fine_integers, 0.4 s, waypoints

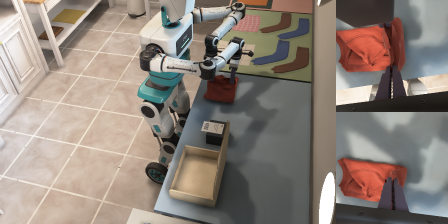R 404 102 134, -3 -8 -100, 19 -98 7, 4. L 284 79 134, 6 -6 -100, 18 -98 7, 4. Base. Camera 866 -1472 1452, -37 62 -69, 89 45 -7
40450,10198,13397,30550,2868,-563,375,28362,7864,13435,30641,2860,790,419,0,0,0

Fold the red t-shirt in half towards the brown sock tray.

40897,8137,13396,30661,2093,-614,116,28781,6432,13433,30626,2115,801,155,1,2,551
